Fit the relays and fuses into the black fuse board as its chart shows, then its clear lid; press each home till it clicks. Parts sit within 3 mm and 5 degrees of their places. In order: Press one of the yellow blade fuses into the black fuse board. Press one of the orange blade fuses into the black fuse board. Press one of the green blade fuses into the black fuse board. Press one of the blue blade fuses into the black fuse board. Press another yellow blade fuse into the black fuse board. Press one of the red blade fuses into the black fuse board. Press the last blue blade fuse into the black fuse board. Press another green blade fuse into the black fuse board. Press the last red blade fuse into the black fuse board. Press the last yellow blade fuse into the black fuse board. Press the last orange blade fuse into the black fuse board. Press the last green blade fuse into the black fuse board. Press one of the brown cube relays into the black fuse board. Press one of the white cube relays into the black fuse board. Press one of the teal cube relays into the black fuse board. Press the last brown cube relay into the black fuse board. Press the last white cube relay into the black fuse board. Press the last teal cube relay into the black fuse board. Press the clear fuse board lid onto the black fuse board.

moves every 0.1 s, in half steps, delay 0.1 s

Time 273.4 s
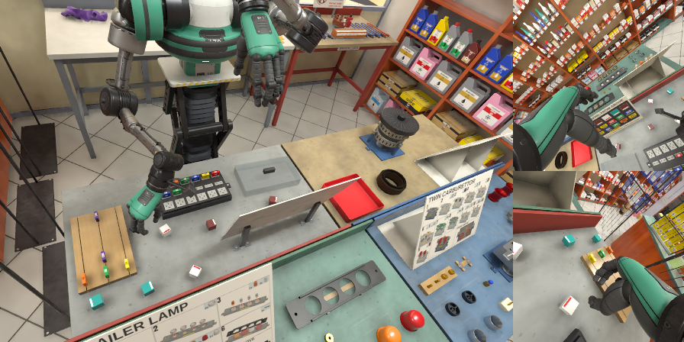C548 R449697352501600501437501423029t515524624i524569625m507569625r490540565l479539560e411653438 L505582380500600500454500589096t515512623i521394624m504394625r487393622l472396602e547576455

R456506405498552501500
R465516426496532502500
R478526455
R490528481498504501500
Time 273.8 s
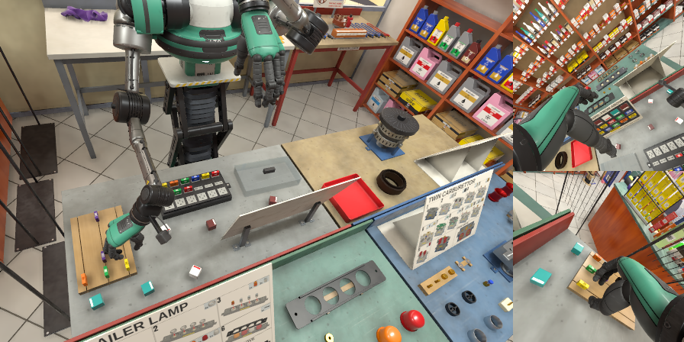C548 R439700331500600501411501454029t515524624i524569625m507569625r490540566l479539560e427640420 L506582379500600500454500589096t515512623i521394624m504394625r487393622l472396602e547576455

R497518495
R500506500
R500500500498500501500
hold
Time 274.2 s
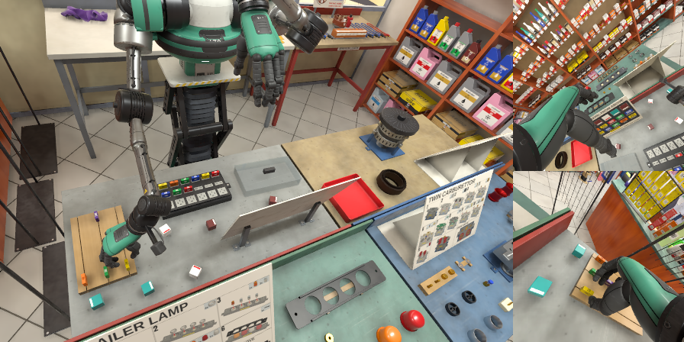C548 R438703329500600501411501454029t515524624i524569625m507569625r490540566l479539560e428640419 L505582380500600500454500589096t515512623i521394624m504394625r487393622l472396602e547576455

R500502500t500503500i500498500m500497500
R499512498t500505500i500496500m500495500
R498524496500502500500m500495500
R498532496t500504500i500496500m500495500
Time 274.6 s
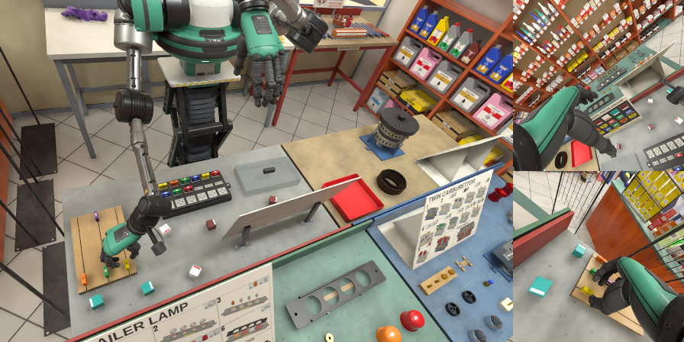C548 R438704329500600500411500454025t515527624i524567625m507566625r490540566l479539560e428639419 L505582379500600500454500589096t515512623i521394624m504394625r487393622l472396602e547576455

R502532499t500504500i500496500m500495500
R500524500t500504500i500496500m500495500
R500514500t500504500i500496500m500495500
R500506500t500504500i500496500m500495500
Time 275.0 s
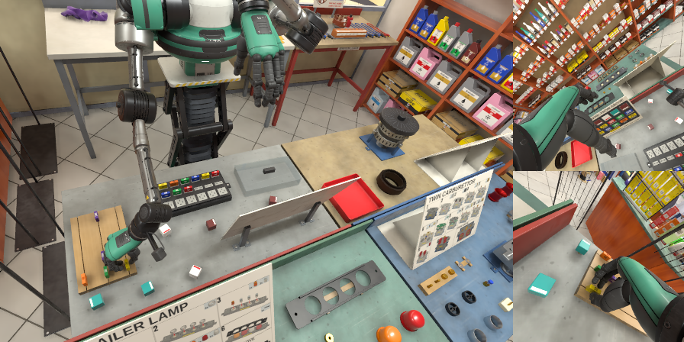C548 R438710329500600501411500455014t515532624i524562625m507560625r490540566l479539560e431637417 L505582379500600500454500589096t515512623i521394624m504394625r487393622l472396602e547576455

Rt500504500i500496500m500494500
Rt500499500i500496500m500494500
Rt500499500i500495500m500500499
Ri500495500
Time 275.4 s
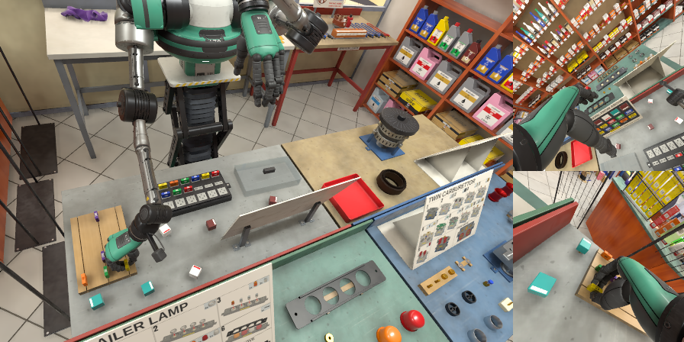C548 R438711329500600500411500455007t515533625i524557625m507554626r490540566l479539560e432636416 L505582380500600500454500589096t515512623i521394624m504394625r487393622l472396602e547576455

Ri500495500
R500496500t500507498i499499499m499496499
R500488500t501513496i498497498m499493498r500500498l500500498
R500462500t502518494i498494497m499491497r500500497l500500497
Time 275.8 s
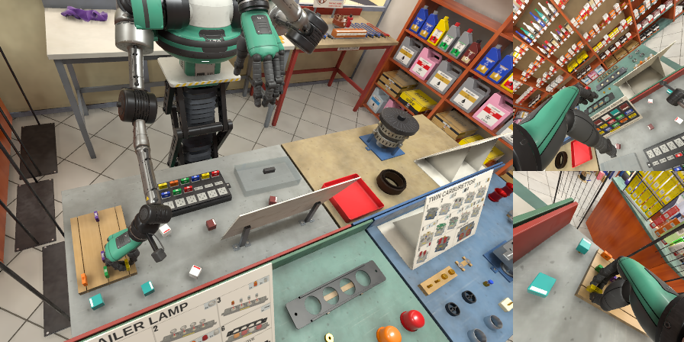C548 R438711328500600500411500455006t515533625i524554626m506554625r490540566l479539560e431637417 L505582379500600500454500589096t515512623i521394624m504394625r487393622l472396602e547576455

R502436504500498500500i498493497r500500497l501500497
R512426523500486500500i498492497r500500497l501500497
R525428546500474500500m500492496r500500497e445548545
R539446572500460500500t501516495r500500497l500500498
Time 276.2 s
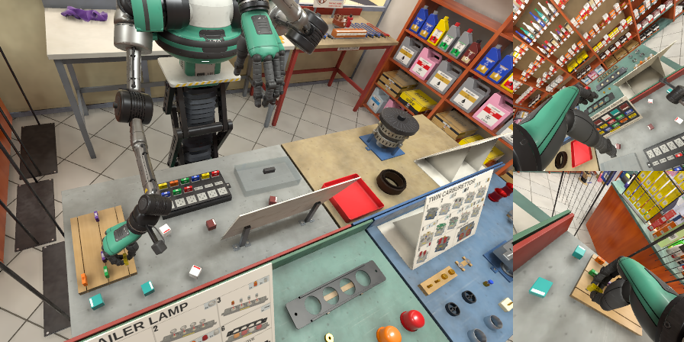C548 R439700330500600500412500452004t515535624i523554625m506553625r490540562l479539556e426641420 L505582379499600500454500589096t515512623i521394624m504394625r487393622l472396602e547576455

R554472596502442499500r500500497l500500498
R564494615503428501500
R567500621503422501500i499493497r500501498l500501498
R570500622502422499500e422516567
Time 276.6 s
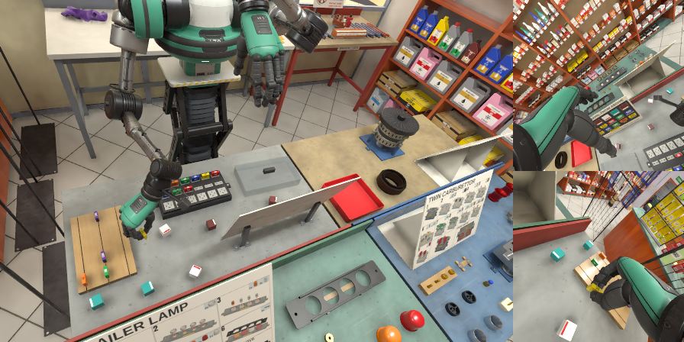C548 R449692348500600500436500423004t515535624i523554625m507553625r490540559l479539554e412652435 L505582379499600500454500589096t515512623i521394624m504394625r487393622l472396602e547576455

R569500620502424499500
R569502620502424499500r499501499l500501499
R569502620502422499500
R569502620502424499500
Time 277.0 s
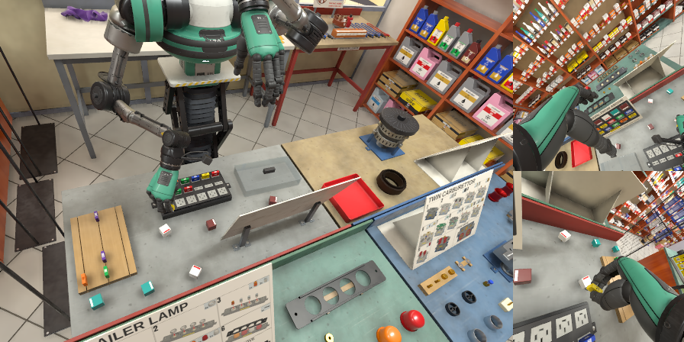C548 R463692373499600500485499401004t515535624i524554625m507553625r490541557l478541552e398654448 L505582380500600500454500589096t515512623i521394624m504394625r487393622l472396602e547576455

R567502621502426499500r500502499l500501499e453484514
R560510608502438499500
R549526587502458499500
R534538559504476498500
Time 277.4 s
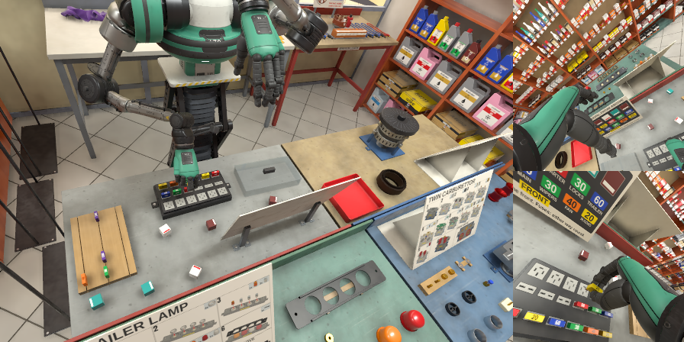C548 R476693396499600499535500406004t515535624i524554625m507553625r490543556l478542551e389652452 L505582380500600500454500589096t515512623i521394624m504394625r487393622l472396602e547576455

R518542529
R505532509
R499516503
hold
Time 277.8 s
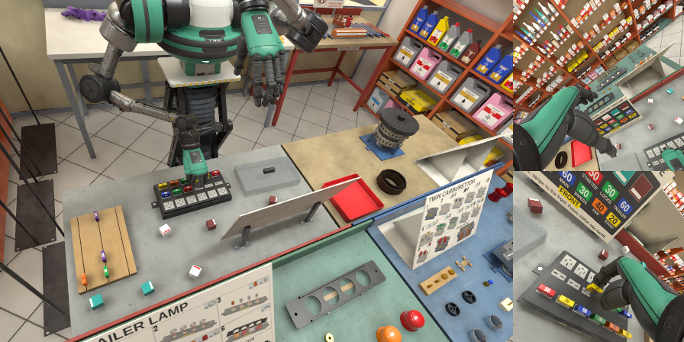C548 R481701404500600501544501410004t515535624i524554625m507553625r490543556l478542551e389653455 L505582380500600500454500589096t515512623i521394624m504394625r487393622l472396602e547576455

Rt501515495m499491495
hold
R499500498496498502500
R498502496489496506500
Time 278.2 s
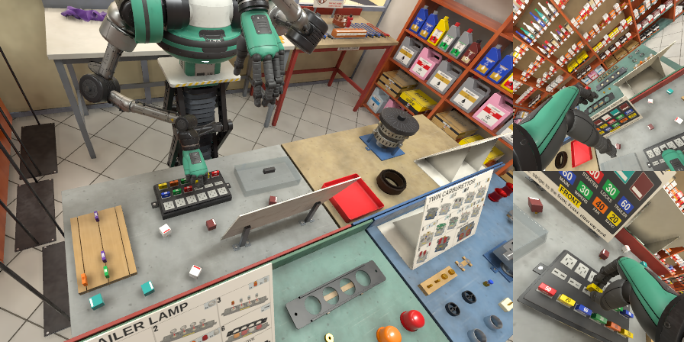C548 R481701404500600501544501410004t516535624i524554625m507553625r490543556l478542551e389653455 L505582379500600500454500589096t515512623i521394624m504394625r487393622l472396602e547576455

R498506496489494506500
R500510500
R500514500499500503500
R500516500
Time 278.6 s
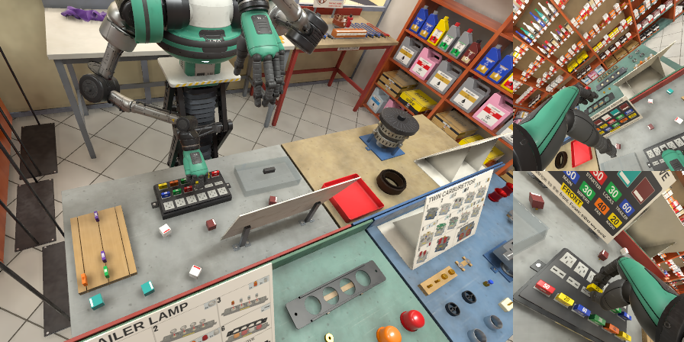C548 R480702404497600495547497412004t516535624i524554625m507553625r490543556l478542551e389652455 L505582379500600500454500589096t515512623i521394624m504394625r487393622l472396602e547576455

R500512500
hold
hold
hold
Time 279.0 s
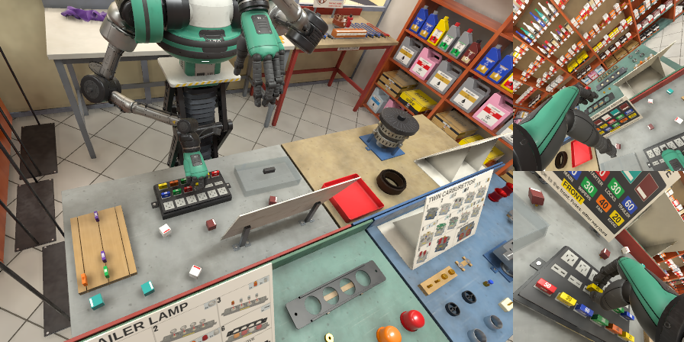C548 R480704404496600495547497412004t516534624i524554625m507553625r490543556l478542551e389653455 L505582380500600500454500589096t515512623i521394624m504394625r487393622l472396602e547576455

R500506500t501524490i498490496m498487493
R500510500t503534484i496485493m497482489
R501516502t503534483
R499522503t503534483
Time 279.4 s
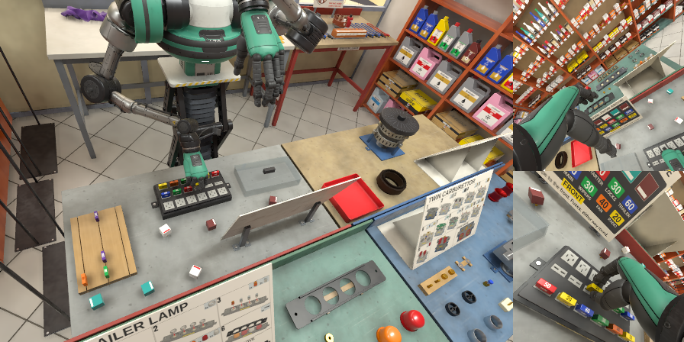C548 R480705403496600495547497412003t516535624i523553625m509553625r490543556l478542551e389653455 L505582380500600500454500589096t515512623i521394624m504394625r487393622l472396602e547576455

R498522501i498484493
R498524501500500500500
R498524501
Rt506534483m498483491
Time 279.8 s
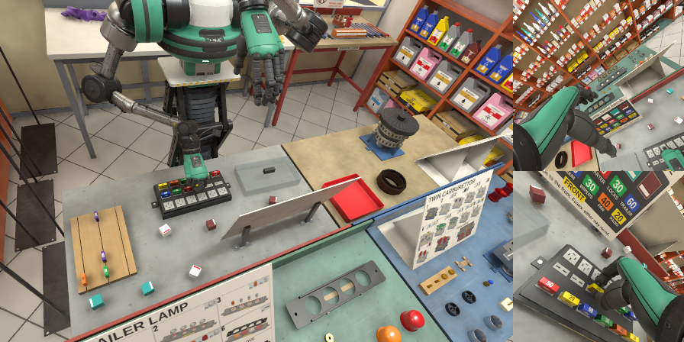C548 R481707404497600495547497412003t514535624i519553625m507553625r490543556l478542551e390653456 L505582380500600500454500589096t515512623i521394624m504394625r487393622l472396602e547576455

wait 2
R497510499t503518493i501491496m499491495
R497504499t500499500i500499500m500499500
R497500499i499501500m500501500
R497496499t500499500i499502500m500502500
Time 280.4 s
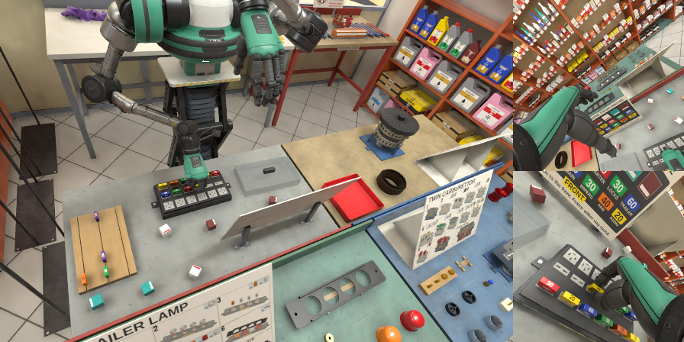C548 R481707404497600495547497412004t514534624i520554625m506553625r490543556l478542551e390653456 L505582380500600500454500589096t515512623i521394624m504394625r487393622l472396602e547576455

R496490502505500497500t500499500i499502500m500502500
R495478503510500493500t500498500i499503500m500502500
R496454502510500493500t500493500i501509500m500510500r500499504l501498502
R498430501t500492500i502511500m500512500l500499503e490488481
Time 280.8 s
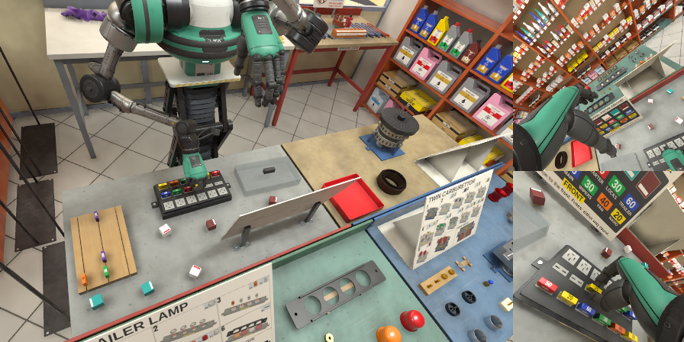C548 R480705404499600498547499412010t514532624i519557625m506556626r490543556l478542551e388652456 L506582379500600500454500589096t515512623i521394624m504394625r487393622l472396602e547576455

R502414499i502509500r500497504l501498505e496490475
R502412499t501498500i503505500r500499505l500499504
R502424499i503502500r500499505l500500502
R500444500r500500504l500500502
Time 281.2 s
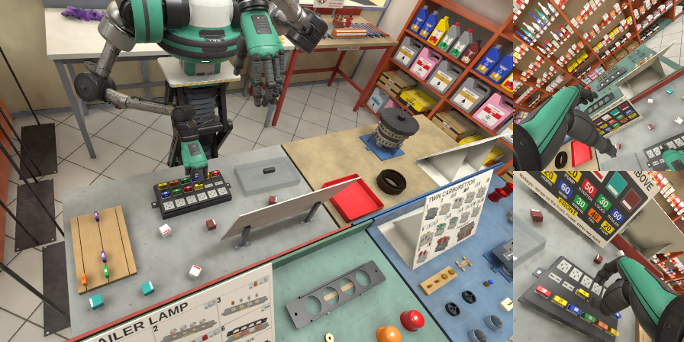C548 R480689404501600500547500412028t514525624i521568625m506568626r490540562l478540556e387650452 L505582379500600500454500589096t515512623i521394624m504394625r487393622l472396602e547576455

R501470502
hold
Rr500500501l501500501
R500500500l501500501
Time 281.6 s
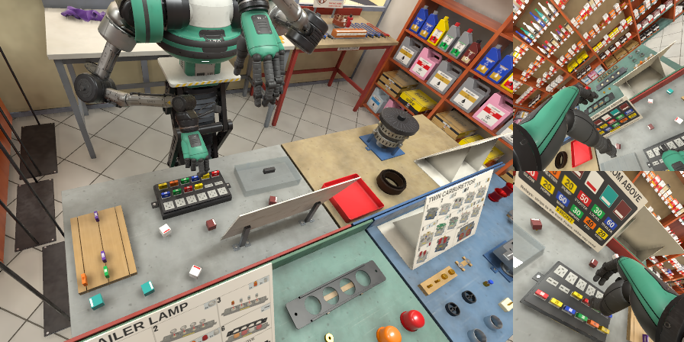C548 R480681404500600500547500412029t515525624i523569625m506568626r490540565l478540558e388650450 L505582380500600500454500589096t515512623i521394624m504394625r487393622l472396602e547576455

B500500501
Rl500499501 B498496507
B495490519
Rl500500501 B492483533
B490476547
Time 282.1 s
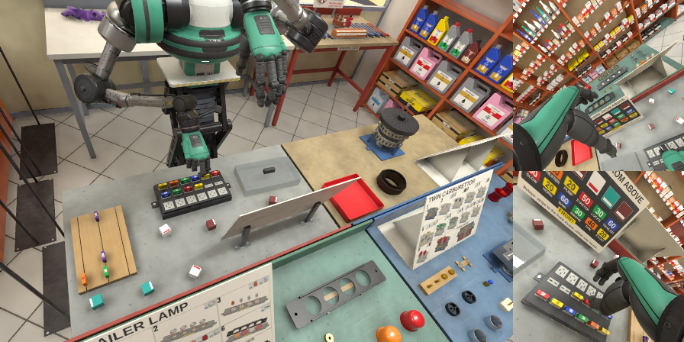C548 R481681404500600500549500413029t515525624i523569625m506568626r490540566l479539559e387650448 L507582380499600500452500588096t515512623i521394624m504394625r487393622l472396602e546576457

B487469558
B485464567
B485461573
B484460577
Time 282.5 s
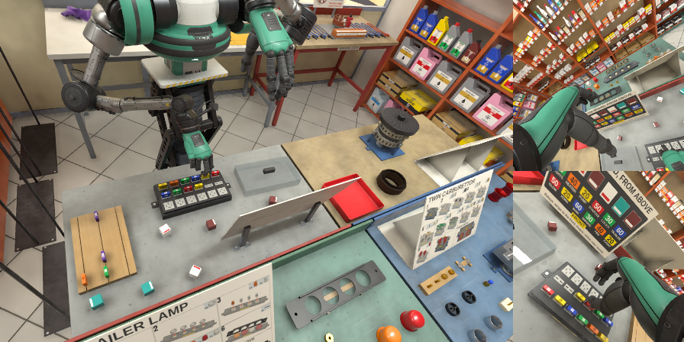C548 R482681407500600500564500423029t515525624i523569625m506568626r490540566l479539560e382650429 L512582388500600500437500578096t515512623i521394624m504394625r487393622l472396602e536576471

B484459578
B484460576
B485463571
B486468563
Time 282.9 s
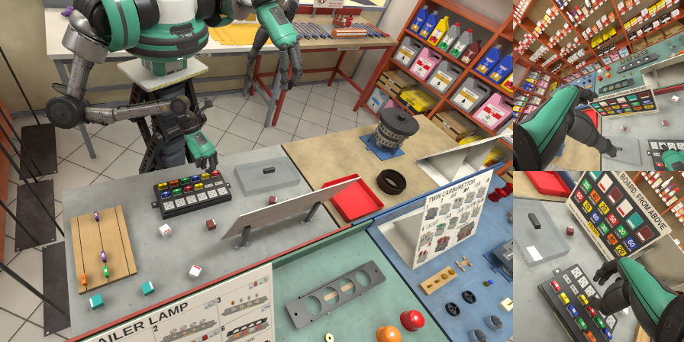C548 R484681409500600500578500437029t515525624i523569625m506568626r490540566l479539560e382650414 L517582396500600500423500564096t515512623i521394624m504394625r487393622l472396602e526576481

B488472553
B491478541
B494486527
B497494513
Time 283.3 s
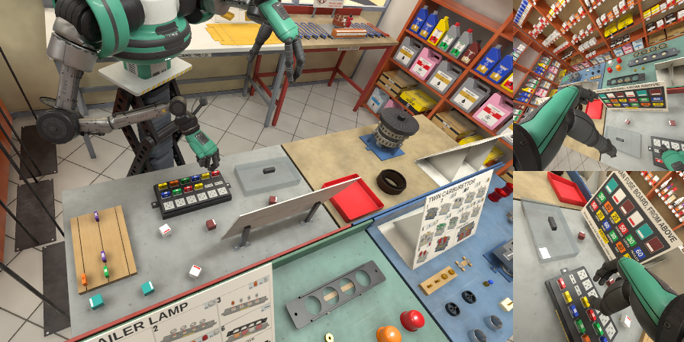C548 R485681411500600501587500451029t515525624i523569625m506568626r490540566l479539560e383650399 L520582404500600500414500550096t515512623i521394624m504394625r487393622l472396602e514576490

hold
hold
hold
hold
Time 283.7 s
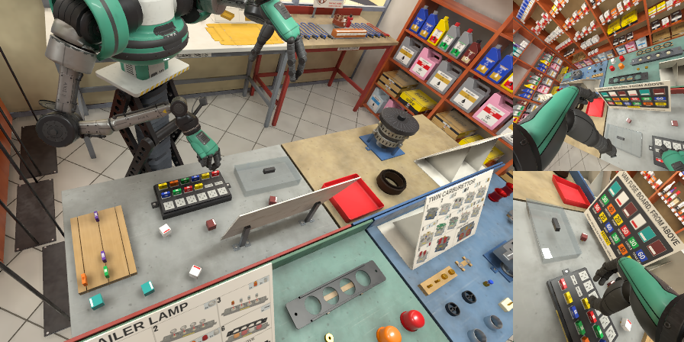C548 R486681412500600500588500452029t515525624i523569625m506568626r490540566l479539560e384650399 L521582405500600500413500549096t515512623i521394624m504394625r487393622l472396602e514576490

hold
hold
hold
hold
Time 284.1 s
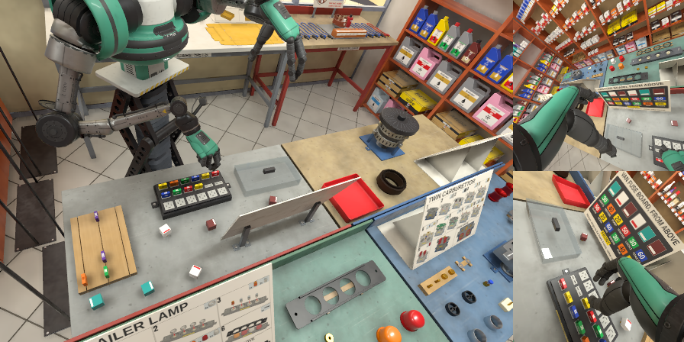C548 R486681411500600501588500452029t515525624i523569625m506568626r490540566l479539560e384650399 L520582405500600500413500549096t515512623i521394624m504394625r487393622l472396602e514576490

R485502481
R467506456498504501500
R446512429500520500500
R431516410500538500500
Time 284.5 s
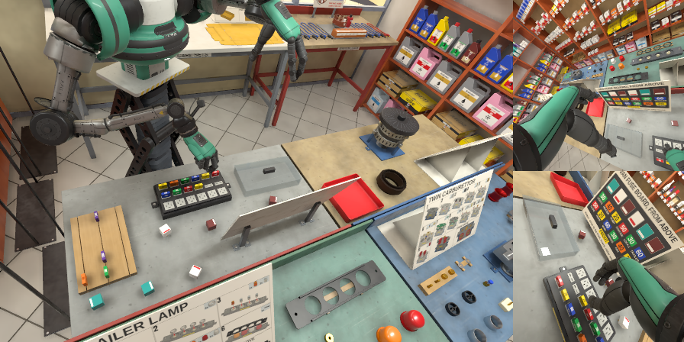C548 R482682406500600500587500450029t515525624i523569625m506568626r490540566l479539560e376646396 L521582405500600500413500549096t515512623i521394624m504394625r487393622l472396602e514576490

R427516401500558500500
R426516399498572501500
R426516399498578501500
R425518397498580501500e479506529
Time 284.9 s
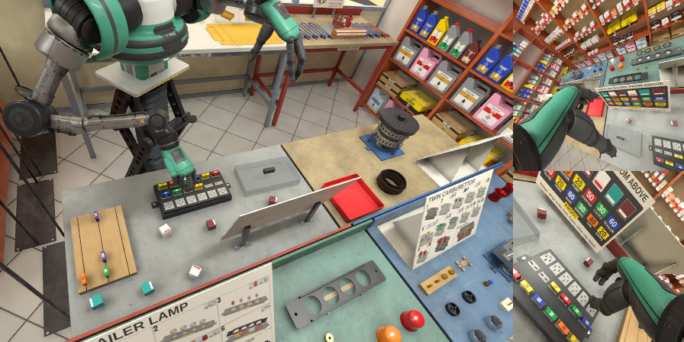C548 R466686385500600501558500419029t515525624i523569625m506568626r490540566l479539560e365643400 L520582405500600500413500549096t515512623i521394624m504394625r487393622l472396602e514576490

R425518397498580501500e492512527
R422518397498580501500e505518527
R422518397498582501500e516522526
R423518398499582503500e527524517
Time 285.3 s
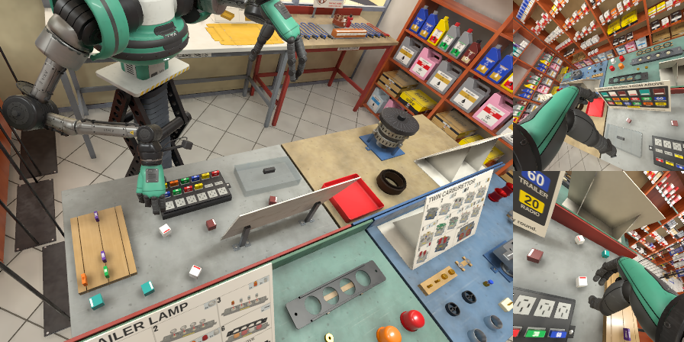C548 R453689367501600500513500401029t515525624i523569625m506568626r490540566l479539560e364645404 L521582405500600500413500549096t515512623i521394624m504394625r487393622l472396602e514576490

R426516399499580503500e538524507
R426518399499580503500e546522498
R425518397498582501500e554518487
R425516397498580501500e560512477
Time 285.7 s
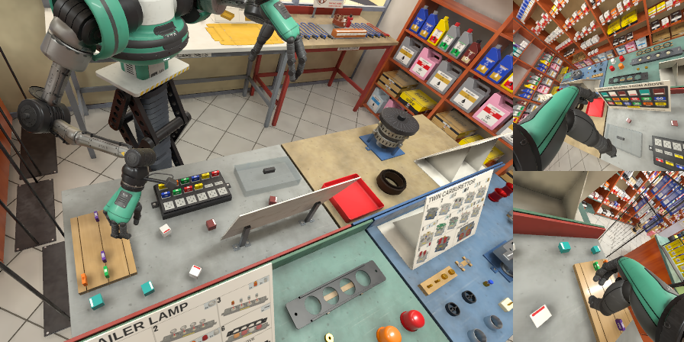C548 R437692346500600500457501410029t515525624i523569625m506568626r490540566l479539560e371650406 L521582405500600500413500549096t515512623i521394624m504394625r487393622l472396602e514576490

R427516401498574501500e559506466
R431518405500564500500
R441524418500546500500
R453528437499526503500
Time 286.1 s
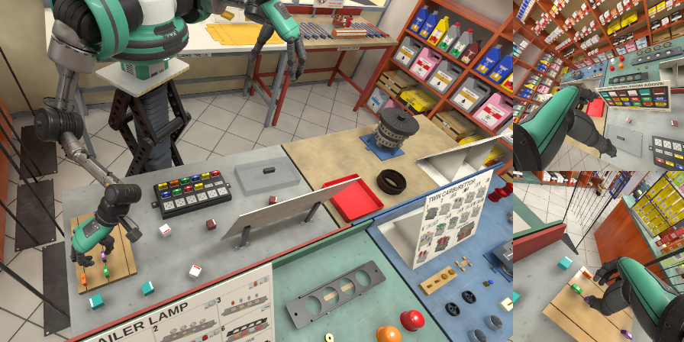C548 R420697322501600500415501447029t515525624i523569625m506568626r490540566l479539560e384650398 L521582405500600500413500549096t515512623i521394624m504394625r487393622l472396602e514576490

R471532463499510503500
R490530485
R499520498
hold
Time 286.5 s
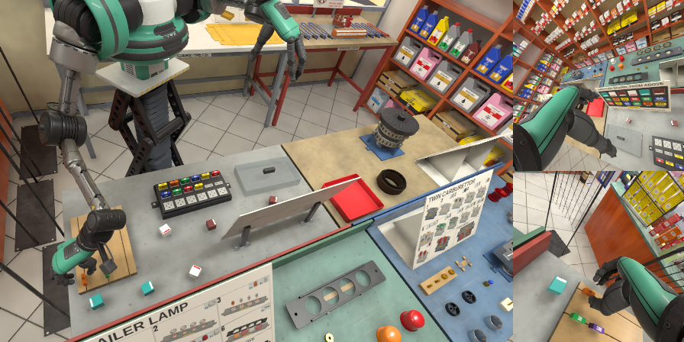C548 R415702316500600501412500453029t515525624i523569625m506568626r490540566l479539560e386649396 L521582405500600500413500549096t515512623i521394624m504394625r487393622l472396602e514576490

hold
hold
R496512502500502500500t500502500i500498500m500497499
R493524504500504500500t500504500i500496500m500494499
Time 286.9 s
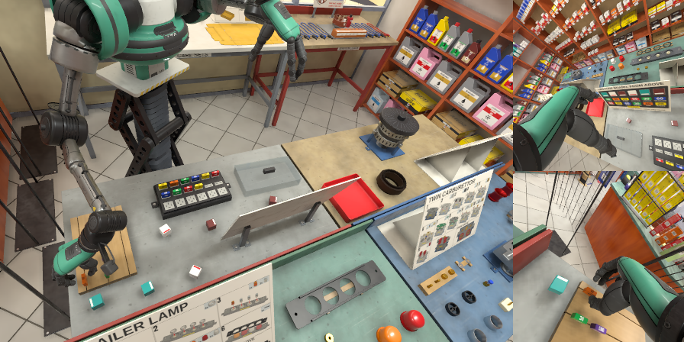C548 R415703316500600500412500453029t515525624i523569625m506568626r490540566l479539560e386650396 L521582405500600500413500549096t515512623i521394624m504394625r487393622l472396602e514576490

R496530505500504500500m500495500
R497530504t500504500i500496500m500496500
R499522503t500503500i500496500m500496500
R500514500t500503500i500496500m500495500
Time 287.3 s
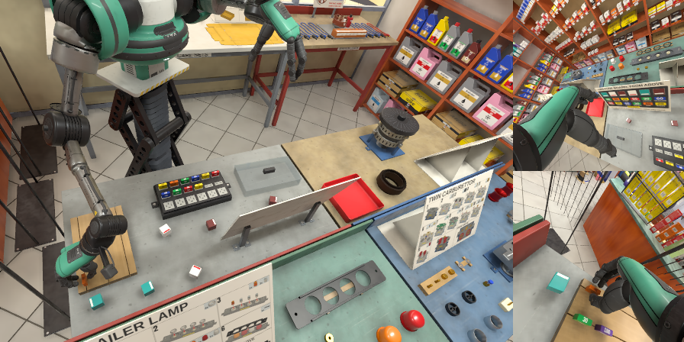C548 R414710316500600500410500455018t515530624i523564625m506562625r490540566l479539560e387650397 L521582405500600500413500549096t515512623i521394624m504394625r487393622l472396602e514576490

R500506500t500503500i500496500m500496500
Rt500503500i500496500m500495500
Rt500503500i500496500m500495500
Rt500504500i500495500m500495500
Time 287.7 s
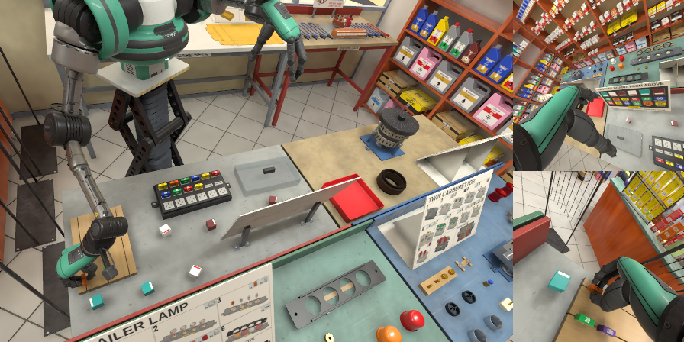C548 R414711316500600500411500455009t515533624i523559625m506556625r490540566l479539560e388651397 L521582405500600500413500549096t515512623i521394624m504394625r487393622l472396602e514576490

Rt500502500i500495500m501500500
R500498500t500499500i500495500m500501499
R500496500t500504499i500499499m500497499
R500488500t501511497i499497498m499494498r500500498l500500498
